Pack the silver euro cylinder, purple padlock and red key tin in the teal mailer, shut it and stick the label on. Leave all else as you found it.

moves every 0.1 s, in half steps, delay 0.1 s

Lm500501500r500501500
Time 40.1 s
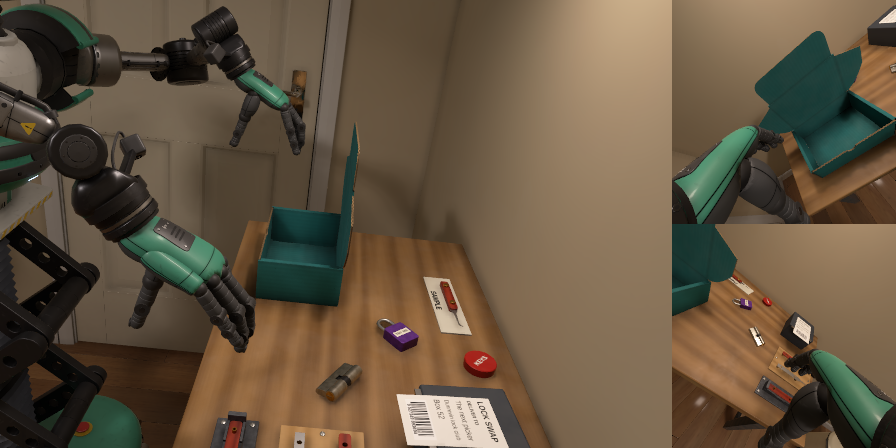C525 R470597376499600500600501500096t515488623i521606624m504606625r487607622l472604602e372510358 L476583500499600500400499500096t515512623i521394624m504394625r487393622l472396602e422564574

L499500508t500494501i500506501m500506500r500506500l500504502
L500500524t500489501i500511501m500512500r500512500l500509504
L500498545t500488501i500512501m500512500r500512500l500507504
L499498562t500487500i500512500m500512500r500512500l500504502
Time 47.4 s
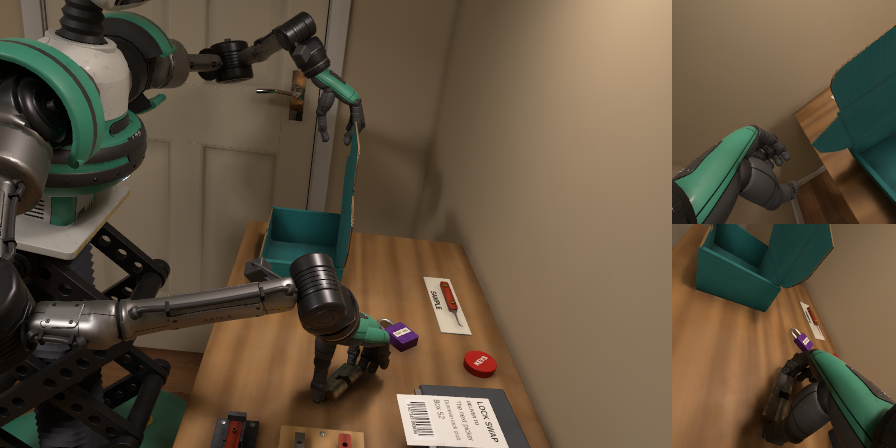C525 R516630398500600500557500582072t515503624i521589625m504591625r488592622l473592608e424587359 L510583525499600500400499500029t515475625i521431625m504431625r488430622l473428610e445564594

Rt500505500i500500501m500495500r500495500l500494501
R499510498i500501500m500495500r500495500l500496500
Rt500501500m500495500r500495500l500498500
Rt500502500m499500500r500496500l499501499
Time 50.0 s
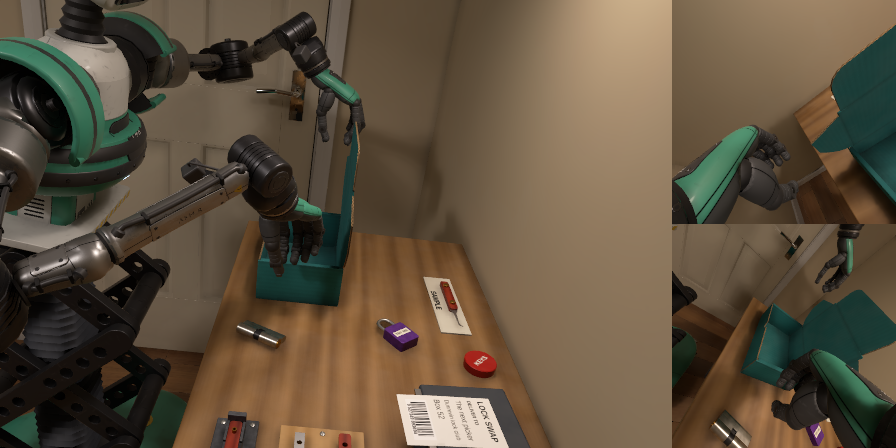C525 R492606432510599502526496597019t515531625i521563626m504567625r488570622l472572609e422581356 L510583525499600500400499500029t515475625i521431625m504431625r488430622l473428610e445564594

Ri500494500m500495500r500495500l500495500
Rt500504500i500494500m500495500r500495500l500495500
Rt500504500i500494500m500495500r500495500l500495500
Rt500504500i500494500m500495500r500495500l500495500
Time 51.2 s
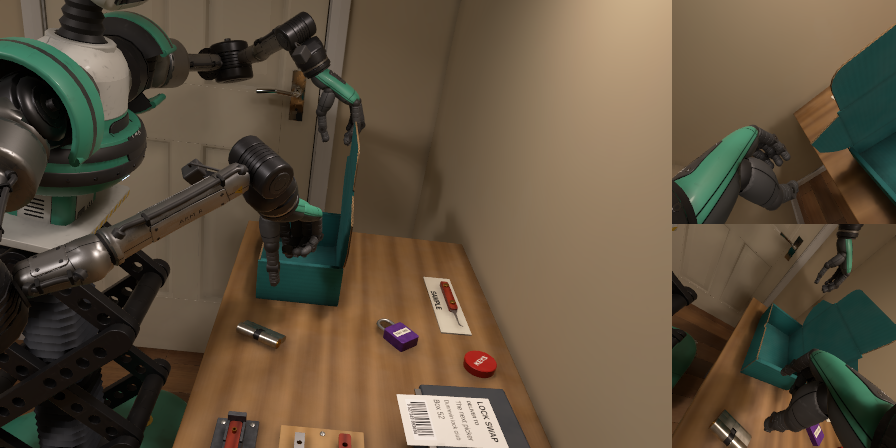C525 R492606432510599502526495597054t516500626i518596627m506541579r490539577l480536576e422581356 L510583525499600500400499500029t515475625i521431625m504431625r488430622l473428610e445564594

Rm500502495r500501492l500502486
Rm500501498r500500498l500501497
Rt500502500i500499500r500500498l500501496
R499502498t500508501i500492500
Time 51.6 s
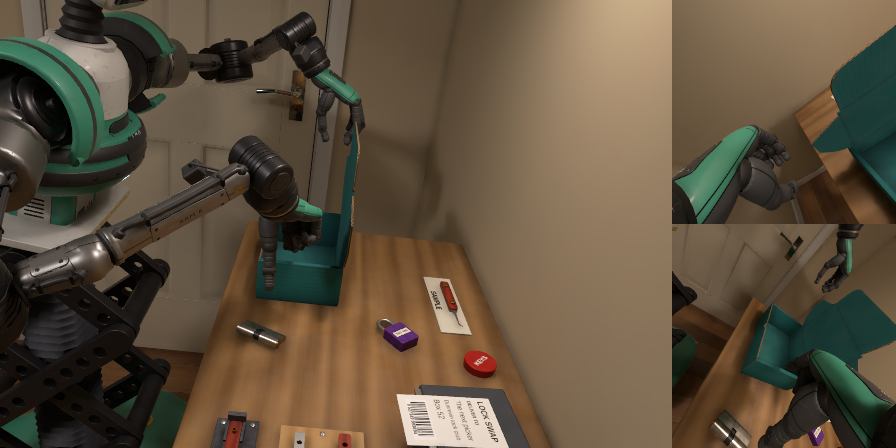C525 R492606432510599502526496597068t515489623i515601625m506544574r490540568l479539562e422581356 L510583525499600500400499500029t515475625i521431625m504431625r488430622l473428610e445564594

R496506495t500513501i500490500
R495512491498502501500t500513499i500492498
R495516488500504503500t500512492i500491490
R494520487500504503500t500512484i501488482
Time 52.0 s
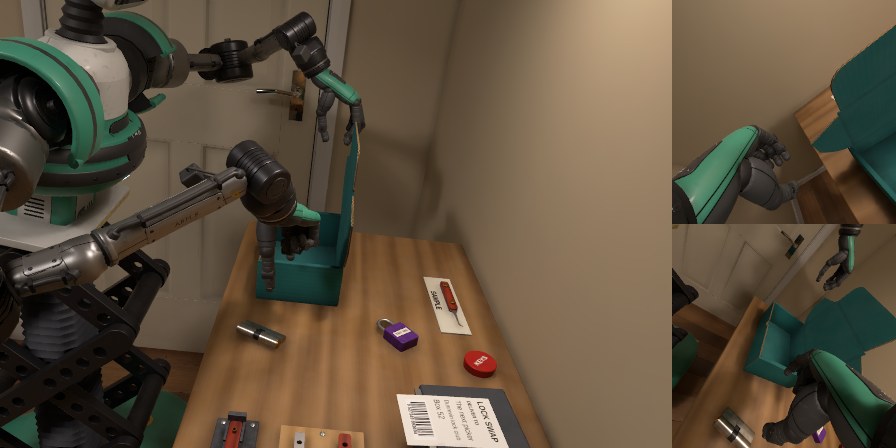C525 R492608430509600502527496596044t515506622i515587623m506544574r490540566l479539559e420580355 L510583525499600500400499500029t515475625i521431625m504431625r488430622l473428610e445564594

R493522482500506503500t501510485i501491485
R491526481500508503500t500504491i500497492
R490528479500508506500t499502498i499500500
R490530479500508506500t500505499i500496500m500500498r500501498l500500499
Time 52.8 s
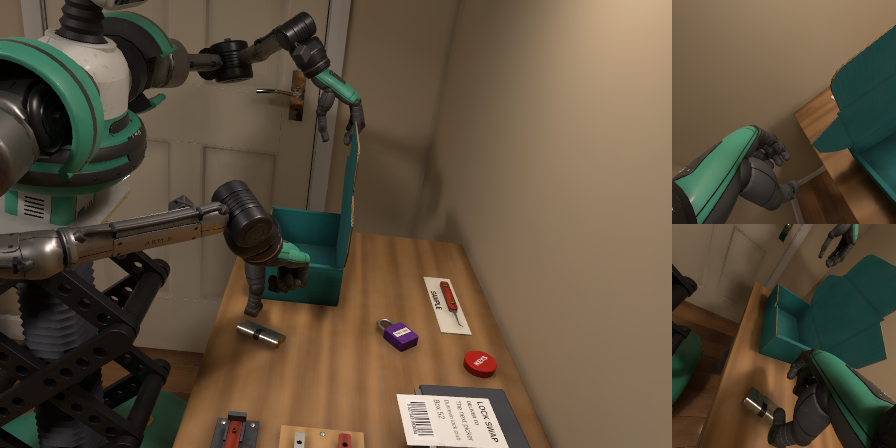C525 R488621421502600501539499592027t516518607i516576607m506544573r490540565l479539559e411567351 L510583525499600500400499500029t515475625i521431625m504431625r488430622l473428610e445564594

R492526485498506504500
R495524491500504503500
R499522496
R500518497
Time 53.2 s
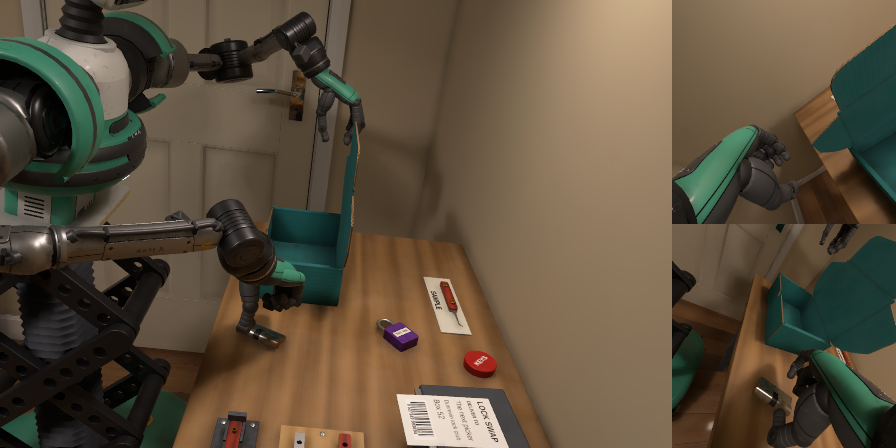C525 R487626419500600500542500591029t516517607i516578608m506544574r490541566l479539560e410564350 L510583525499600500400499500029t515475625i521431625m504431625r488430622l473428610e445564594

R500516500
R498512501
R498510501
hold
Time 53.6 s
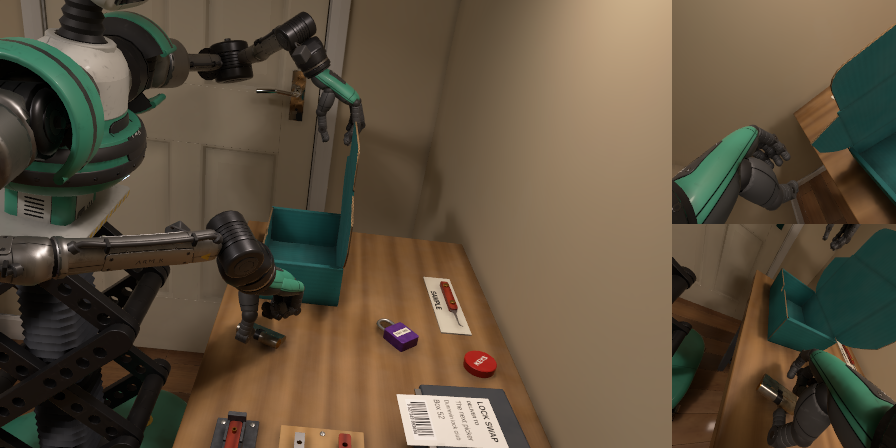C525 R487629419500600500542500591029t516517607i516578608m506544574r490541566l479539560e410566351 L510583525499600500400499500029t515475625i521431625m504431625r488430622l473428610e445564594

hold
hold
R498504501500502500500
R497508503500504500500
R498514501
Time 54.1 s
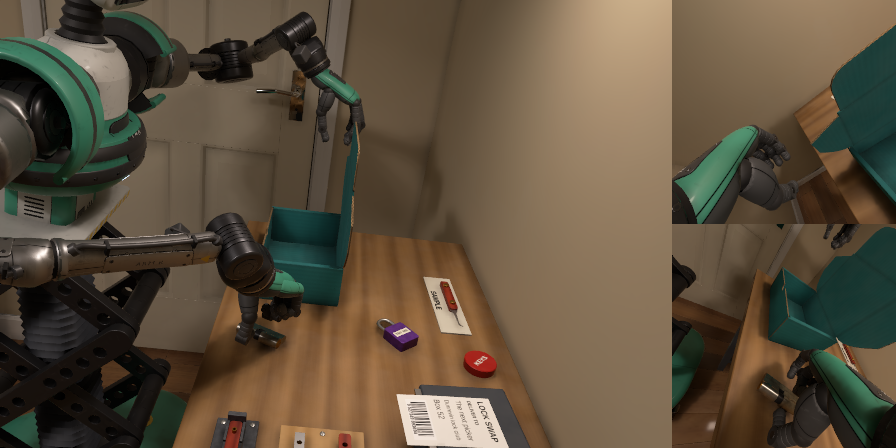C525 R486630419500600500543500590029t516517607i516578608m506544574r490541566l479539560e410566351 L510583525499600500400499500029t515475625i521431625m504431625r488430622l473428610e445564594

R498520501
R500520500
R500516500
R500512500
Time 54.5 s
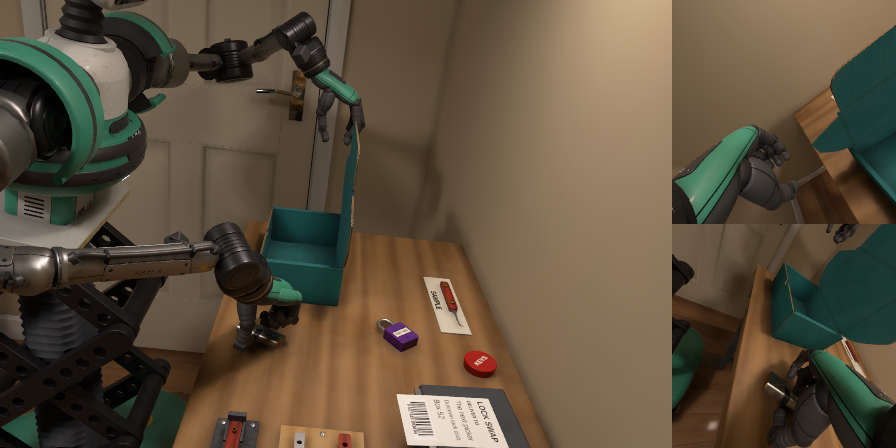C525 R486633420500600500543500590029t516517607i516578608m506544574r490541566l479539560e410569351 L510583525499600500400499500029t515475625i521431625m504431625r488430622l473428610e445564594

hold
R499504498
hold
hold
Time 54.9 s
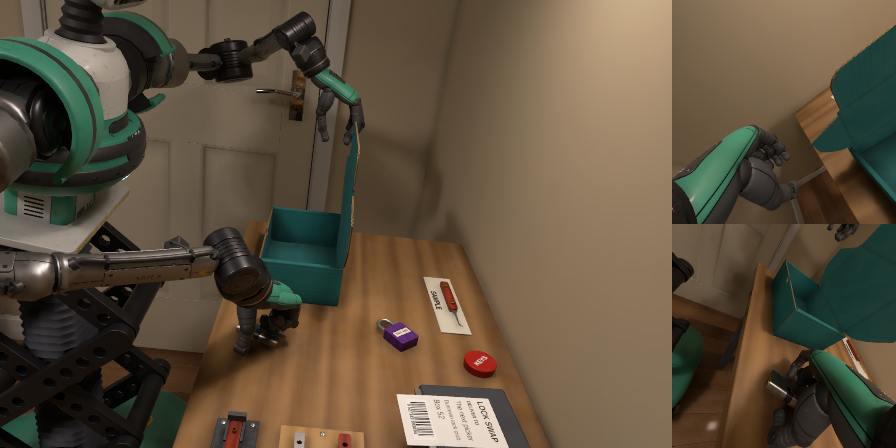C525 R486634420500600500543500590029t516517607i516578607m506544574r490541566l479539560e410569351 L510583526499600500400499500029t515475625i521431625m504431625r488430622l473428610e445564594

Rt501505500i500495500
hold
hold
Rt501503500i501495501
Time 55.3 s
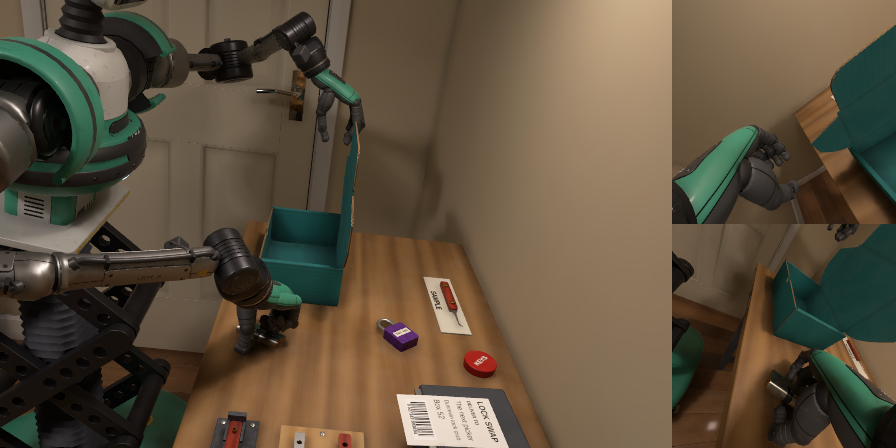C525 R486634420500600500543500590023t516521606i517573607m506544574r490541566l479539560e410569351 L510583525499600500400499500029t515475625i521431625m504431625r488430622l473428610e445564594

hold
Ri500498501
Rt500501500i500502500
Rt500503500
Rt500503500
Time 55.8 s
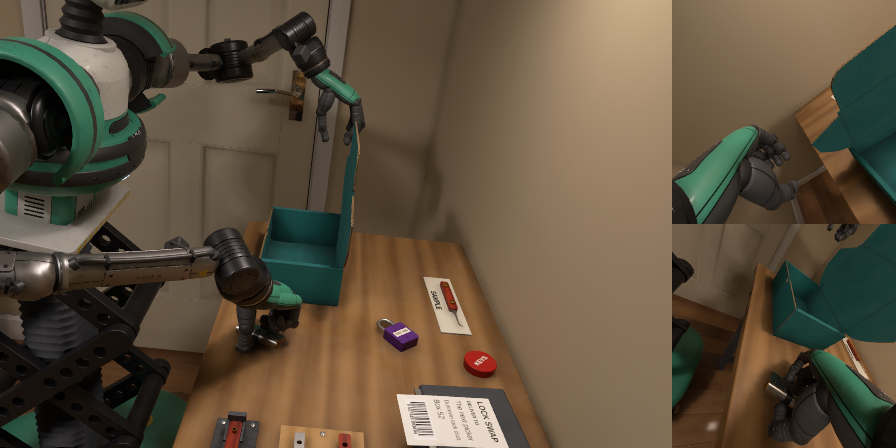C525 R486634420500600500543500590019t517524606i517571607m506544574r490541566l479539560e410569351 L510583526499600500400499500029t515475625i521431625m504431625r488430622l473428610e445564594

Rt500503500
Rt500503500
hold
Rt500499500
Rt500503499i500495499m500500499r500500498l500500499
Rt501509497i501489497m500500497r500500497l501500497
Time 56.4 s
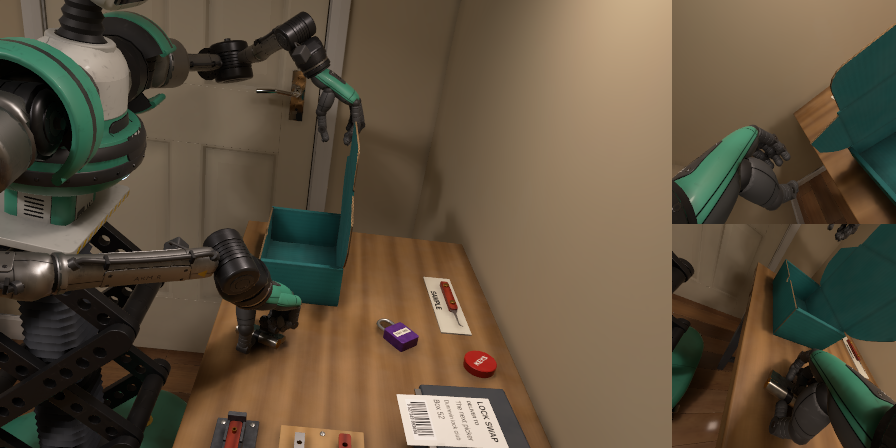C525 R486635420500600500543500590016t517526606i517571607m506544574r490541566l478539560e410569351 L510583525499600500400499500029t515475625i521431625m504431625r488430622l473428610e445564594

Rt501514495i502486495r500500497
Rm500500497r500500497l501501497
Rt501514495i502488495m500500497r500500497
Ri502487495m500500497r500500497l500500498
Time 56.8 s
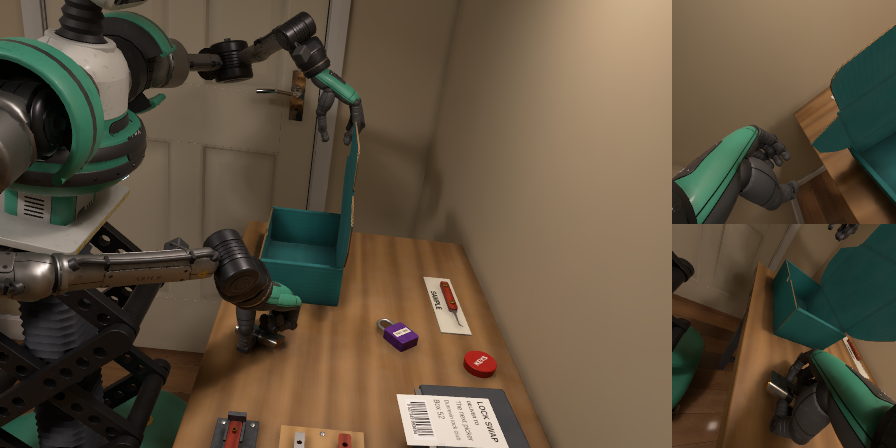C525 R486635419500600500543500590013t517528605i517569606m506544570r490540562l479540556e410569351 L510583525499600500400499500029t515475625i521431625m504431625r488430622l473428610e445564594

Rm500500497r500500497l500500498
Rm500500497l500500498
Rm500500497r500501497l500501498
hold
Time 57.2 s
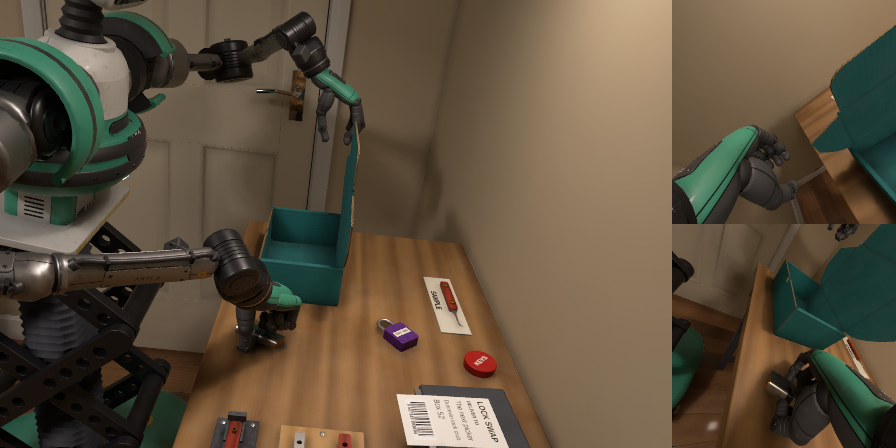C525 R486635420500600500543500590013t517528605i517569606m506544566r490541559l479540553e410569351 L510583525499600500400499500029t515475625i521431625m504431625r488430622l473428610e445564594

Rm500500497l500501498
Rm500501498r499501499
R501492502
R500472503
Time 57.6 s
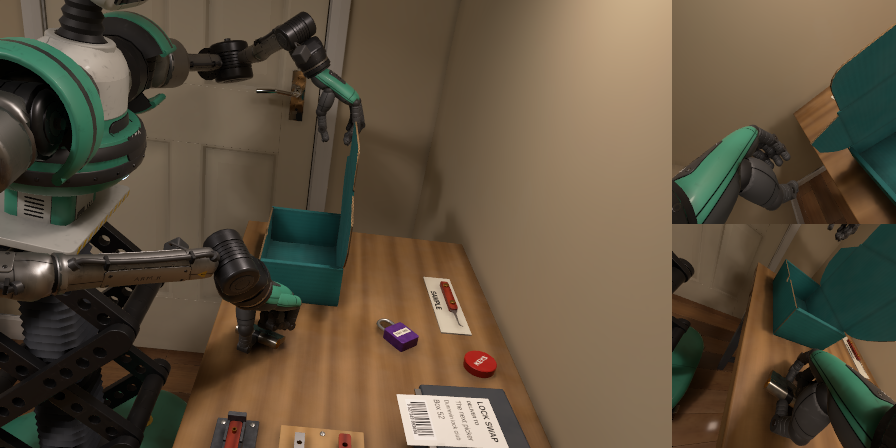C525 R486634420500600500543500590014t517529605i517569607m506545563r490542557l478541551e410569351 L510583525499600500400499500029t515475625i521431625m504431625r488430622l473428610e445564594

R503448516t502513495r500501499l500501499
R509428535
R516422558
R525428574
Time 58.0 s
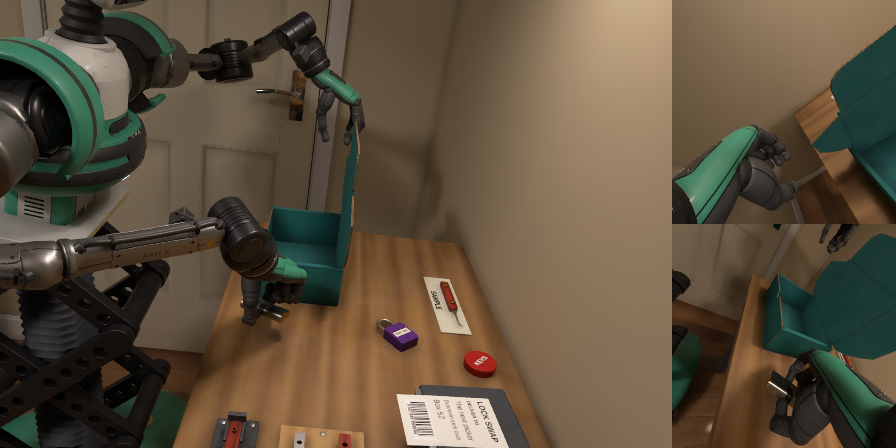C525 R488621426500600500543500590014t518529605i517569607m506545563r490543556l478542551e414576353 L510583525499600500400499500029t515475625i521431625m504431625r488430622l473428610e445564594

R528442590500502500500
R526456600500504500500
R520472608500506500500
R512490611500510500500
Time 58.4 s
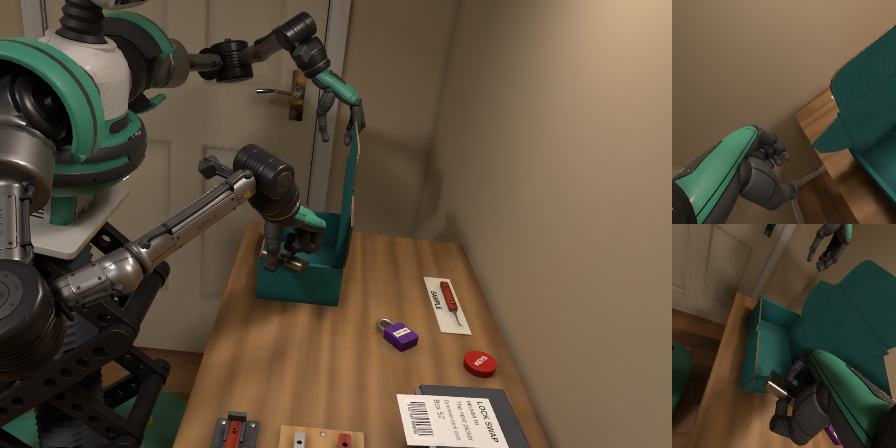C525 R494612447500600499546501589014t518529605i517569607m506545563r490543556l478542551e433593365 L510583525499600500400499500029t515475625i521431625m504431625r488430622l473428610e445564594

R507510611502510499500
R506528607502506499500
R508544597
R511560586
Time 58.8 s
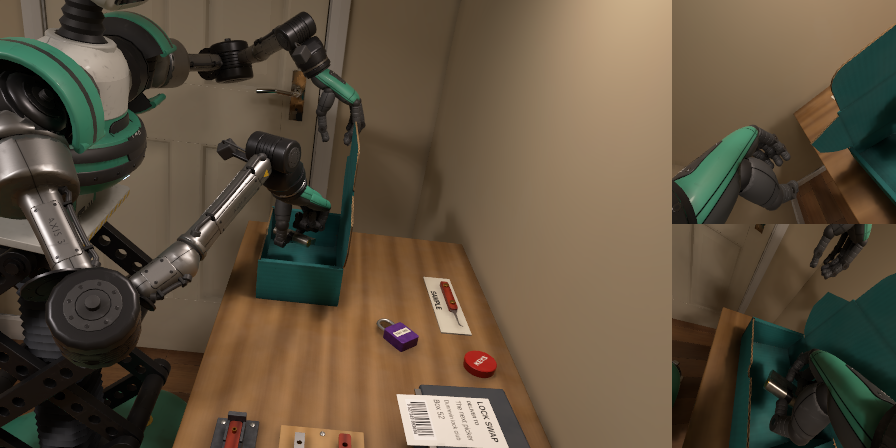C525 R495617470500600499550501587014t518529605i517569607m506545563r490543556l478542551e446601381 L510583525499600500400499500029t515475625i521431625m504431625r488430622l473428610e445564594

R510566563
R505560533
R502550511
R500542500
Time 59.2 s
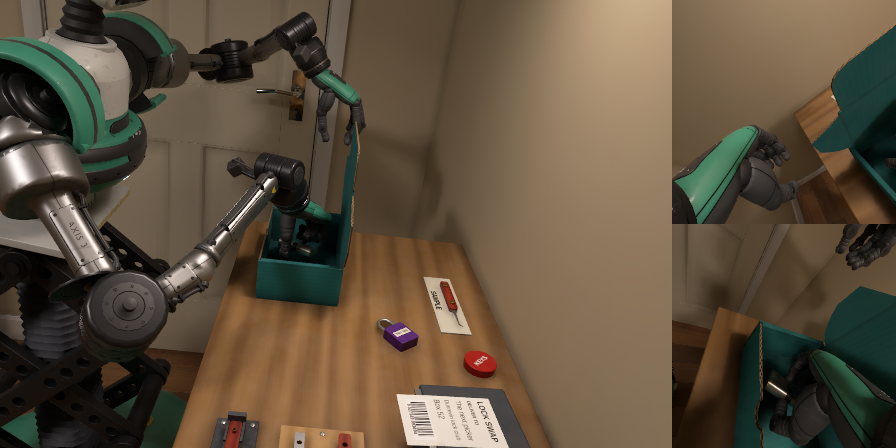C525 R497629479500600499550501587014t518529605i517569607m506545563r490543556l478542551e447606388 L510583526499600500400499500029t515475625i521431625m504431625r488430622l473428610e445564594

R499530498
hold
hold
hold
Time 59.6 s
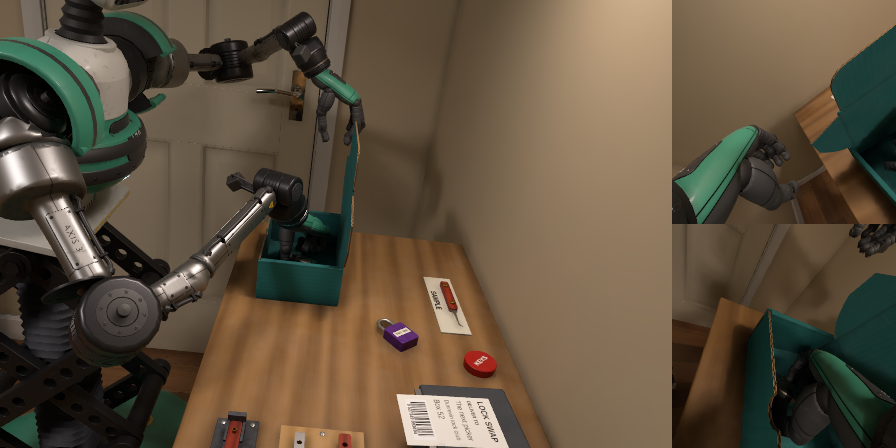C525 R497633479500600500550500587014t518529605i517569607m506545563r490543556l478542551e445607387 L510583525499600500400499500029t515475625i521431625m504431625r488430622l473428610e445564594

R499502498t500507498i501493497
R500504500t500501500i500499500
Rt500499500i500501500
R500500500t500499500i500502500
R500482500t500498499i500502500
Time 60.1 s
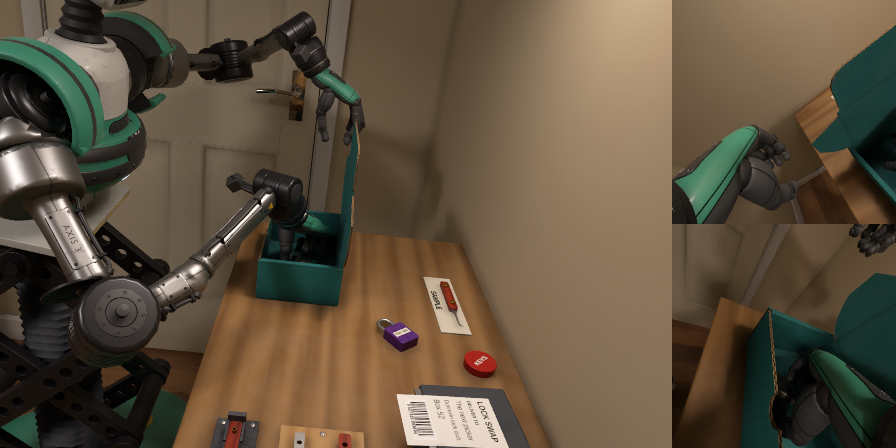C525 R497634479500600500550500587016t518527606i517570607m506545563r490543556l478542551e445607387 L510583525499600500400499500029t515475625i521431625m504431625r488430622l473428610e445564594

R499458496500502500500t500497500i500503500
R495434486500510500500t498492501i499506500m500499504r500500503l500498503
R489422470500518500500i499504500m500499507r500499504l500499503
R486416451503524500500t499495500m500499507r500498507l500499503
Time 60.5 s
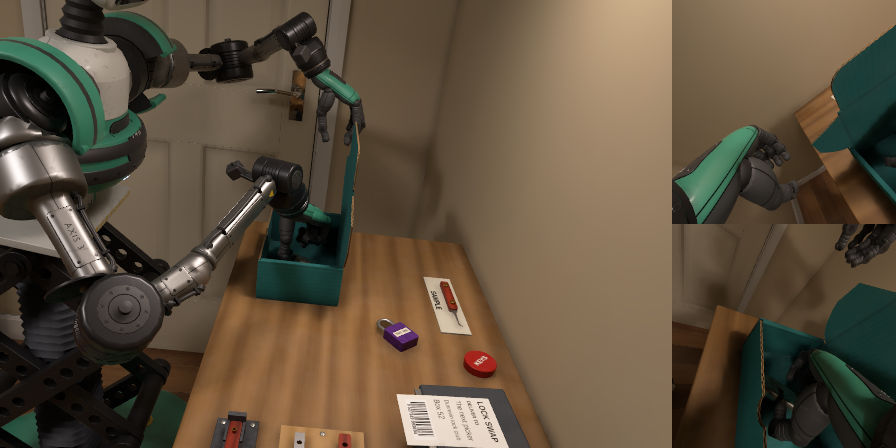C525 R496623477500600500554500584024t516521606i516576607m506544566r490542558l478541552e447604385 L510583526499600500400499500029t515475625i521431625m504431625r488430622l473428610e445564594

R487418437503528500500t500498500i500501501m500500506l501498504
R491420428500530500500m500500504r500501503
R495422425500530500500t500499500r500500502l501499503
R502424424501532502500r500500502
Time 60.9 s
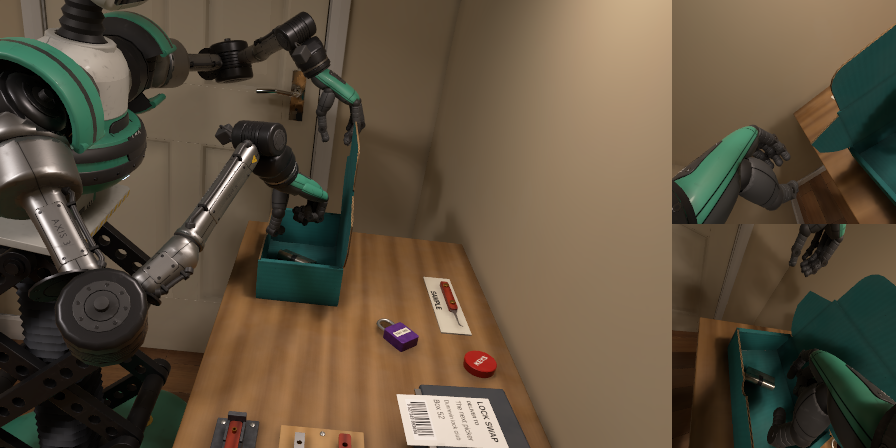C525 R494606463501600501570498571028t516518607i516577608m506543573r490541564l478539557e444598376 L510583525499600500400499500029t515475625i521431625m504431625r488430622l473428610e445564594

R511426421501536502500m500500501l500500502
R520430419500538500500r500499501
R531436420500542500500
R542446423501546502500
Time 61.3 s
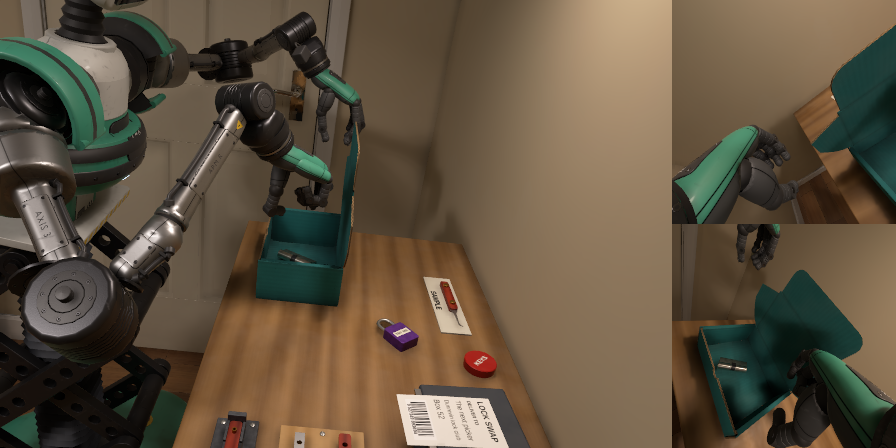C525 R497591446502600502587497550028t516517607i516577608m506543574r490540566l478539559e443590370 L510583525499600500400499500029t515475625i521431625m504431625r488430622l473428610e445564594

R554458429501546502500l501500501
R566478439500546503500
R574496448498548501500
R585516458498548501500
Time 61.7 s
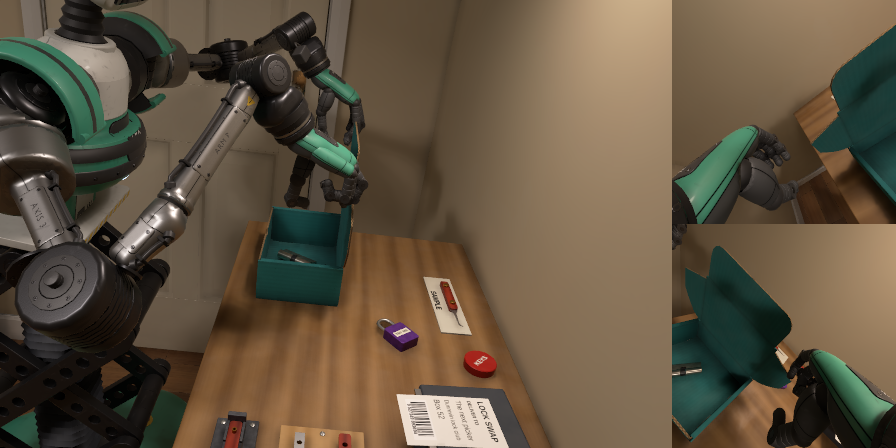C525 R509584432501600503599499517028t516517607i516577608m506543574r490540566l479539560e446586370 L510583525499600500400499500029t515475625i521431625m504431625r488430622l473428610e445564594

R592528462500548500500
R594538471500546500500
R595546478497544500500
R596550482497542500500e540498542
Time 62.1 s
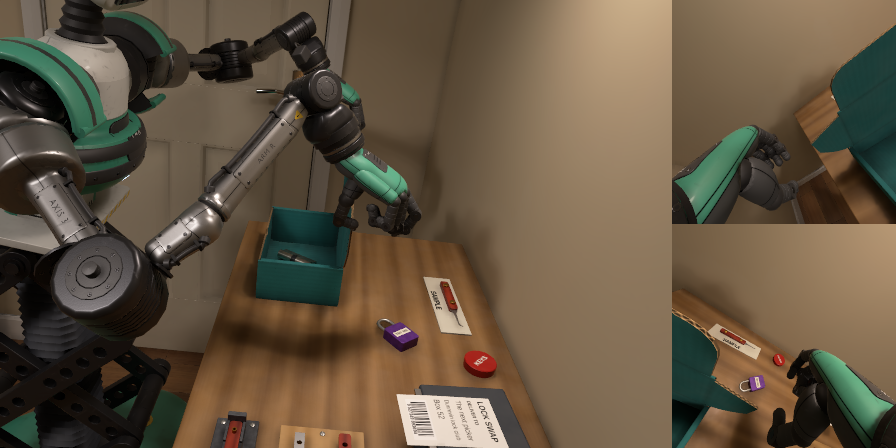C525 R529590424500600503598500482028t516517607i516577608m506543574r490540566l479539560e453586377 L510583525499600500400499500029t515475625i521431625m504431625r488430622l473428610e445564594

R595554484499540498500
R593556485499538498500
R593558488497536500500
R589562489497536500500
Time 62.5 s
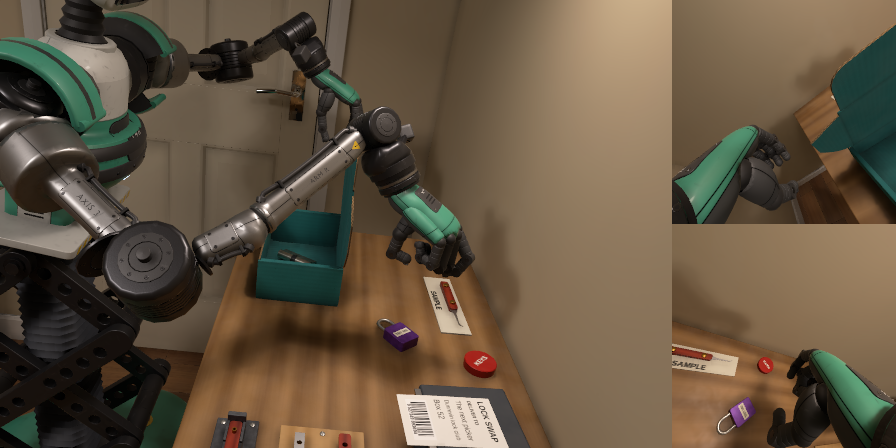C525 R549601421500600502589501454028t516517607i516577608m506543574r490540566l479539560e462585389 L510583525499600500400499500029t515475625i521431625m504431625r488430622l473428610e445564594

R583568491497536500500
R568574493499534498500
R553574496497528497500
R528564499497518497500
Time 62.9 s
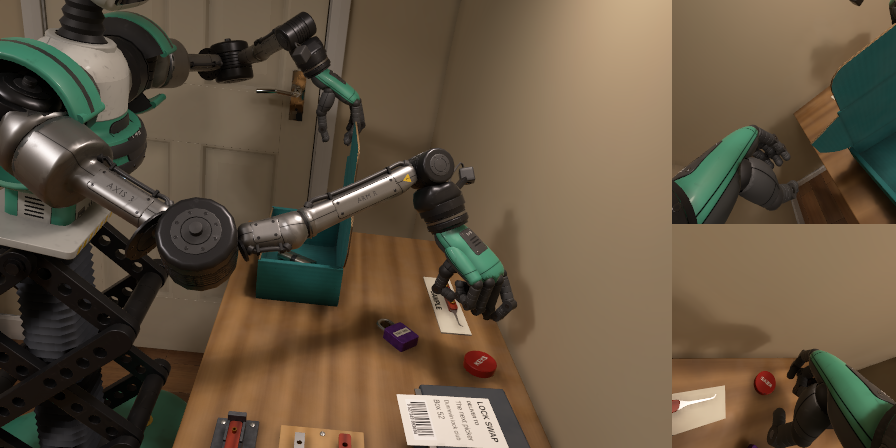C525 R565615419499600501574502433028t516517607i516577608m506543574r490540566l479539560e469584404 L510583526499600500400499500029t515475625i521431625m504431625r488430622l473428610e445564594

R510548502
R500528500
R500510500
hold
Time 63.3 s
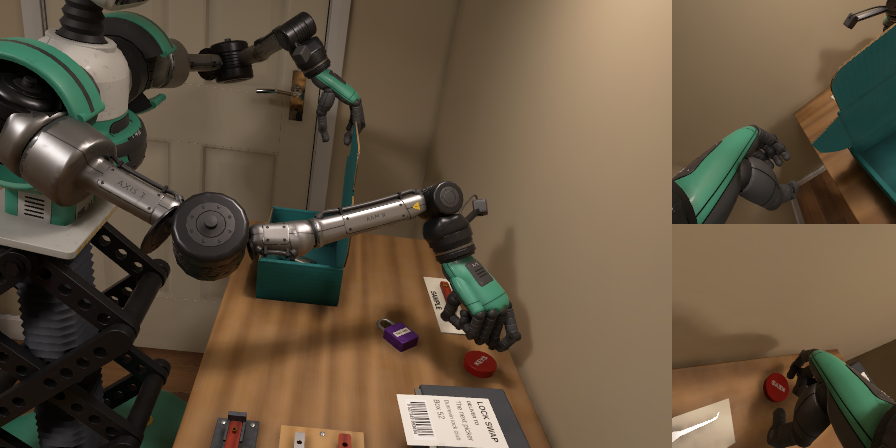C525 R567624418500600500570500429028t516517607i516577608m506543574r490540566l479539560e469585406 L510583525499600500400499500029t515475625i521431625m504431625r488430622l473428610e445564594

hold
hold
Rt501498504i500503505m500500504r500500501
Rt503491512i500512514m499503520r500498511l500499504
Rt499482516i502522515m498523541r498512541l500501525
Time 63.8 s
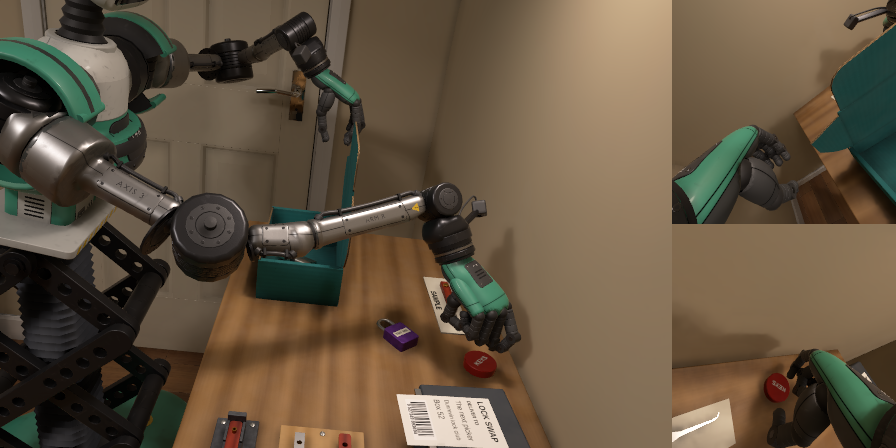C525 R568624419500600500571500429031t517516609i516580612m506543578r490540567l479539560e469585406 L510583525499600500400499500029t515475625i521431625m504431625r488430622l473428610e445564594

Rt496477511i504522508m498555543r496539553l497524545
Rt498481504i505513502m499551527r497565538l492559538
Rt501489500m500535508r500547515l493561514
Rt500496499i501501500m500516500r501523500
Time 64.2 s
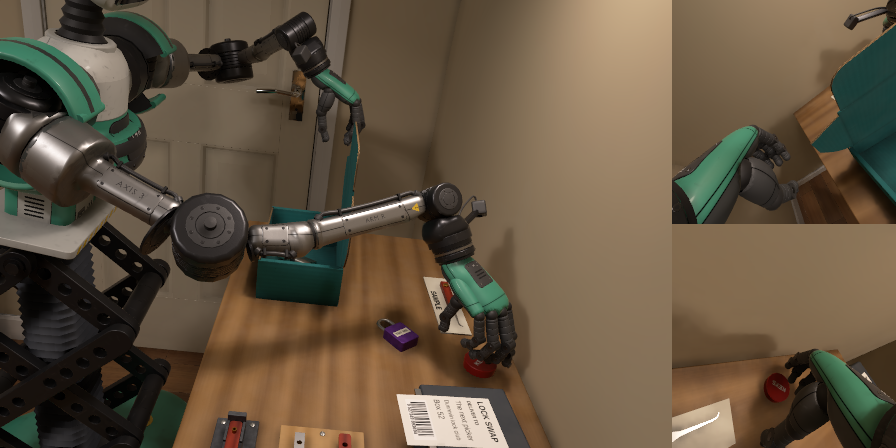C525 R568624419500600500571500429095t515490623i520605624m504595626r487589624l473580610e469585406 L510583525499600500400499500029t515475625i521431625m504431625r488430622l473428610e445564594

Rr501511498l500514494
Rr500508498
R500500500t500508502i500492502m500496500r500498499l500496502
R502504499t500511502i500490502r500496500l500498501
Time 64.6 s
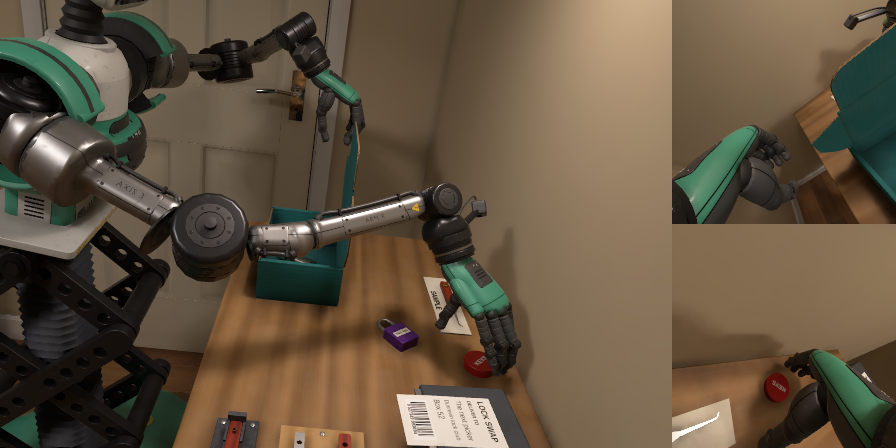C525 R568624419500600500571500429096t515489623i521605624m504606625r488606622l472604603e469585406 L510583525499600500400499500029t515475625i521431625m504431625r488430622l473428610e445564594

R505508496i500492501m500495500r500495500
R506508495t500505500i500496500m500496500r500495500l500499500
R506508495t500503500i500497500m500495500l500501500
R505508496t500503500i500496500m500495500r500495500l500501500
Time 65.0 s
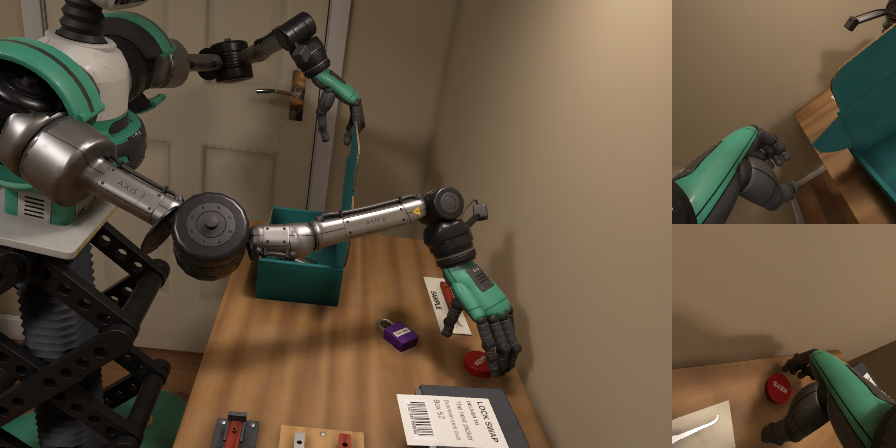C525 R569626418500600500571500429082t515500625i521595626m504599625r488598622l472600604e470585407 L510583525499600500400499500029t515475625i521431625m504431625r488430622l473428610e445564594

R505508496t500504500m500495500r500495500
R505506496t500504500i500497500m500495500r500495500l500498501
R505506496t500504500i500497500m500495500r500495500l500497502
R506506495t500504500i500497500m500495500r500495500
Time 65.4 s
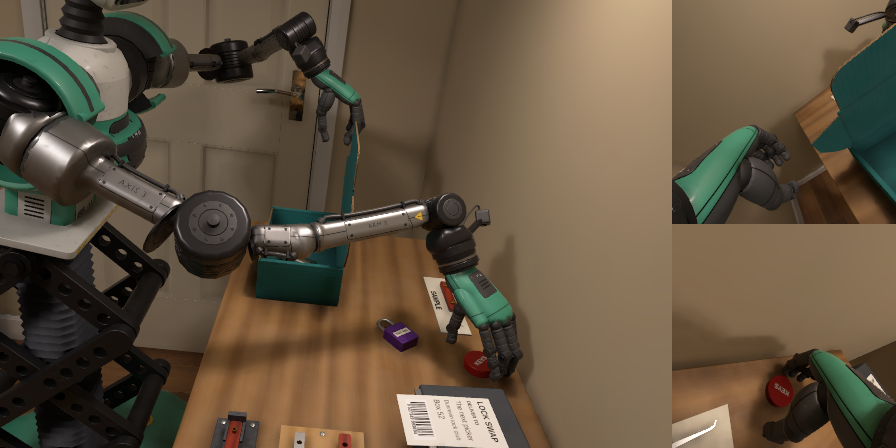C525 R570627417500600500571500429073t515504625i521590626m504592625r488592622l472600605e470585408 L510583525499600500400499500029t515475625i521431625m504431625r488430622l473428610e445564594

R506506495i500497500m500495500r500495500l500497501
R505506496t500503500i500496500m500495500r500495500l500495502
R505506496t500503500m500495500r500495500l500495502
R503504497t500503500i500496500m500495500r500495500l500494502
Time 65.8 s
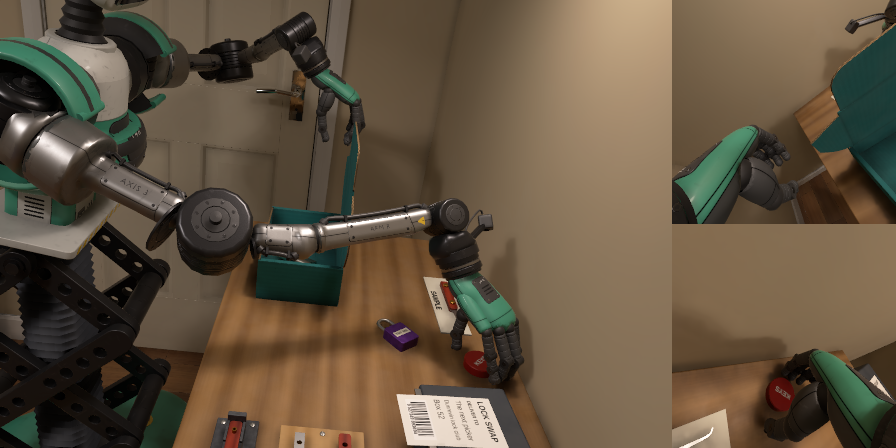C525 R571629416500600500571500429063t515508625i521586626m504586625r488585622l473592608e470584409 L510583525499600500400499500029t515475625i521431625m504431625r488430622l473428610e445564594

R502504499t500503500i500496500m500495500r500495500l500495501
Rt500503500i500496500m500495500r500495500l500497500
R500502500t500504500i500496500m500495500r500495500l499501499
Rt500504500i501495500m500495500r500495500l499503498
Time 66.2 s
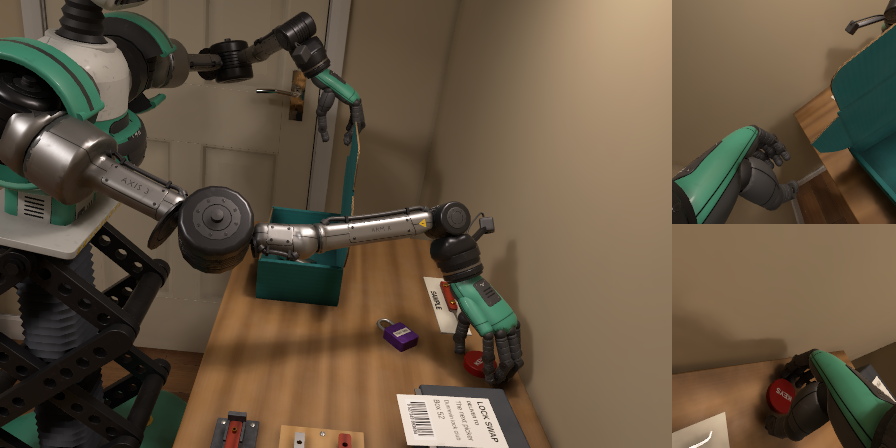C525 R571630416500600500571500429055t515511625i520581626m504580625r488579622l474583611e471584410 L510583525499600500400499500029t515475625i521431625m504431625r488430622l473428610e445564594

Rt500504500i501495500m500495500r500495500l499503498
Rt500504500i500495500m500495500r500495500l499503498
Rt500505500i500494500m500495500r500495500l499508498
Rt500505500i500494500m500495500r500495500
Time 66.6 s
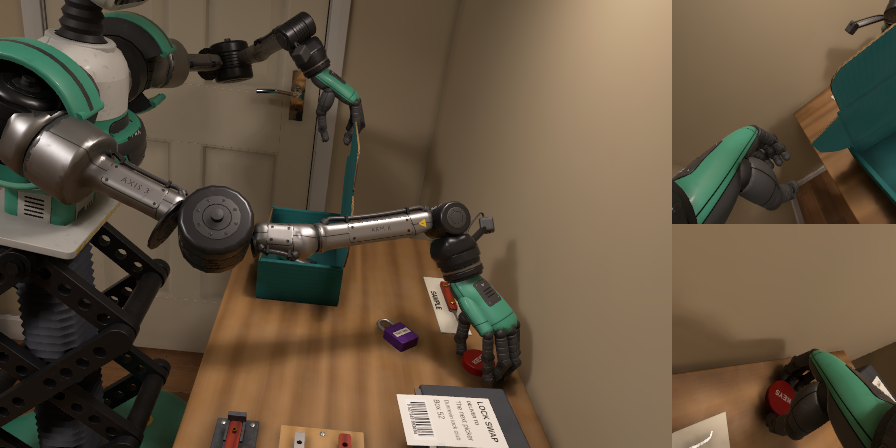C525 R571630416500600500571500429046t515514625i521575626m504575626r488572622l473582611e471584410 L510583525499600500400499500029t515475625i521431625m504431625r488430622l473428610e445564594

Rt500500499i500494500m500500499r500495500
R499504498t500509499i500496499m500498499r500498500
Rt501521497i499491498m500495499
Rt502531493i499486496m500492498l500499500
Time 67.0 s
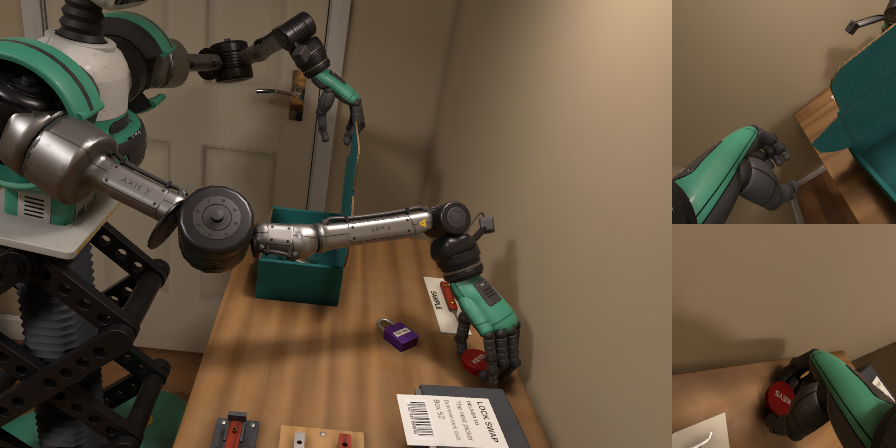C525 R571630416501600500571500429044t515515624i521572626m504574625r488568622l472590609e471584409 L510583525499600500400499500029t515475625i521431625m504431625r488430622l473428610e445564594

Ri499485496m500491498
R499498498t502529492i499483495m501489497r500498500l500499500
R497480500i499482496l500498501
R489458499503500500500t502528493
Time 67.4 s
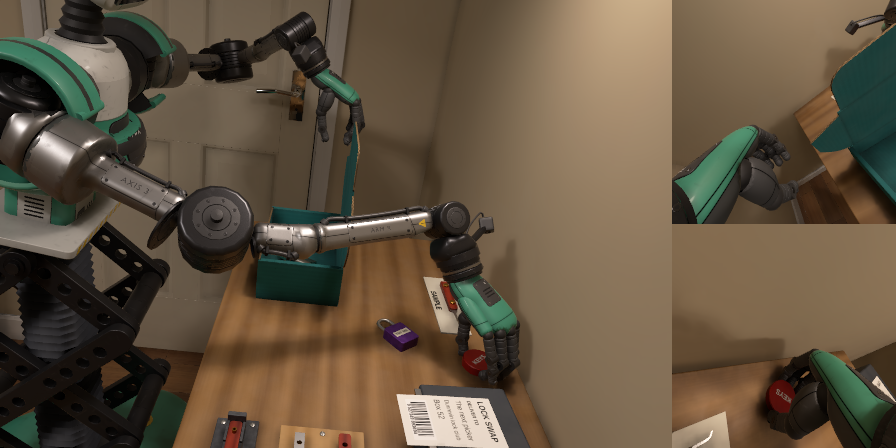C525 R571629416500600500571500429041t515518624i521573625m504574625r488567622l472589609e471584409 L510583526499600500400499500029t515475625i521431625m504431625r488430622l473428610e445564594

R466442498507502502500e489500454
R441440496511502504500l500501500e476510436
R417446496515502505500e462522427
R401452499517500507500
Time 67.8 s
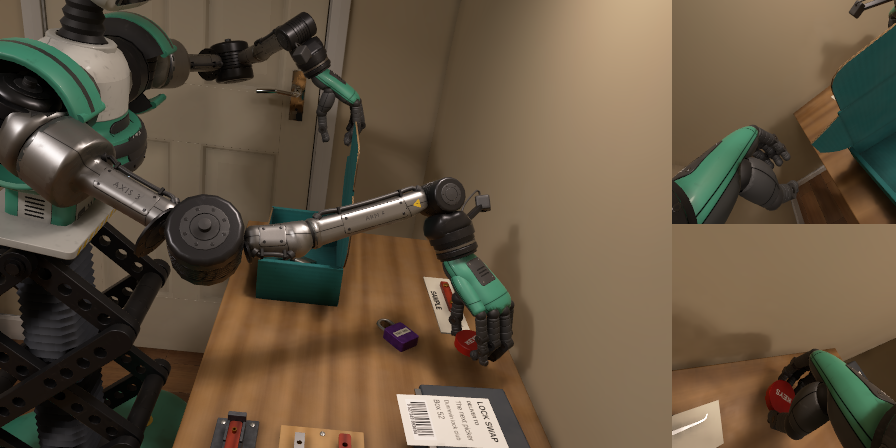C525 R562618415499600506570505429041t515517624i521573626m504574625r488566622l472588610e466586397 L510583525499600500400499500029t515475625i521431625m504431625r488430622l473428610e445564594

R392462501515500505500
R390468505515498505500
R390472511514498504500
R390476517514496504500e449520451
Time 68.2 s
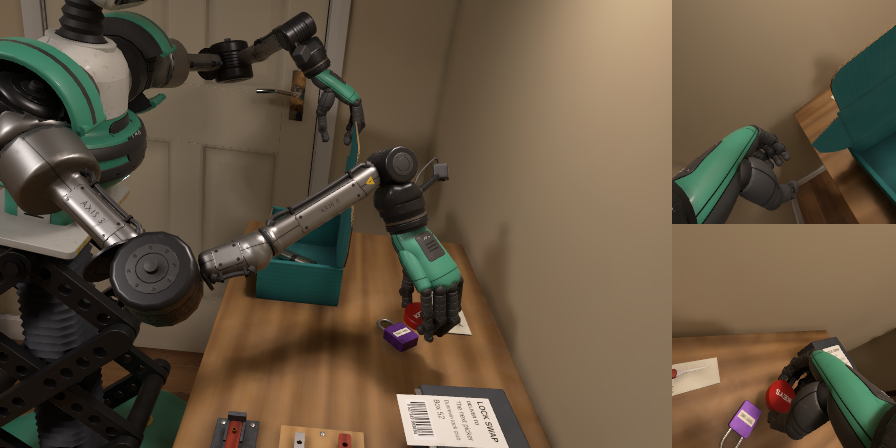C525 R540610416497599517570514430041t515517624i521573626m504574625r488566622l472588610e454593383 L510583525499600500400499500029t515475625i521431625m504431625r488430622l473428610e445564594

R391478524511494504500e451502447
R393480532510490502500e454480442
R395484544510488502500e459464440
R401490557508486501500e469458450
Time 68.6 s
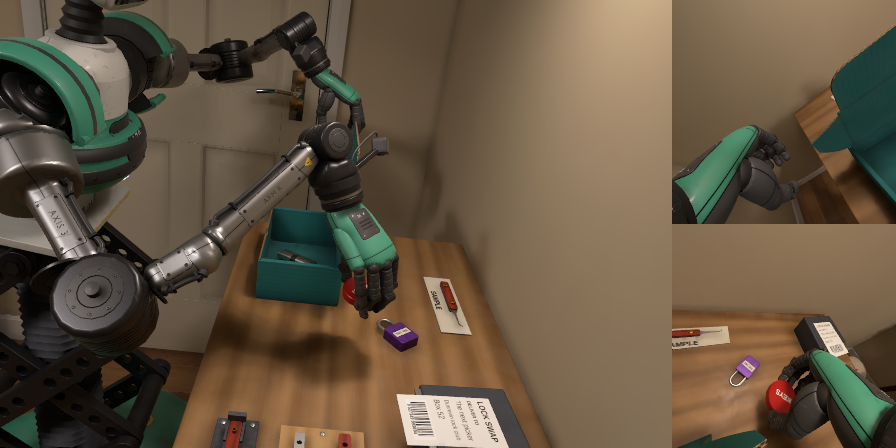C525 R517605422496597524573519435041t515517624i521573626m504574625r488566622l472588610e444590371 L510583525499600500400499500029t515475625i521431625m504431625r488430622l473428610e445564594

R413494571504484499500e488458468
R425498584503480497500e509462489
R441502597500478497500e532476512
R457508606499476496500e552488535
